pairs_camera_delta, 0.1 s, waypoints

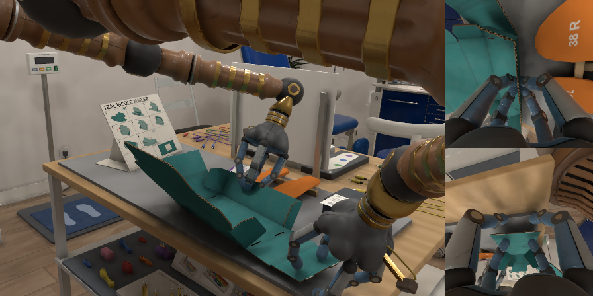R 188 234 767, -30 70 65, -92 -40 1, 71, tips 0 -45 179, 44 0 179, 0 45 179, -44 0 179. L 71 99 1093, -41 91 -13, 13 19 97, 3, tips 0 11 177, 10 -1 178, 0 -11 178, -11 1 177. Base. Camera 1308, 3 -96 -29

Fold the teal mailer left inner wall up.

R: position x=-6 y=-2 z=+8 rotation rx=+0.4 ry=+0.1 rz=+0.0 grip=+1 thumb thumb_x=+0 thumb_y=+0 thumb_z=+0 index index_x=+0 index_y=+0 index_z=+0 middle middle_x=+0 middle_y=+1 middle_z=+0 ring ring_x=+0 ring_y=+0 ring_z=+0 | L: position x=+0 y=+0 z=+0 rotation rx=-0.3 ry=-0.1 rz=+0.0 grip=-3 thumb thumb_x=+0 thumb_y=-21 thumb_z=-15 index index_x=-32 index_y=+2 index_z=-24 middle middle_x=+0 middle_y=+31 middle_z=-25 ring ring_x=+31 ring_y=-1 ring_z=-24 | base forward=+0 left=+0 turn_left=+0.0
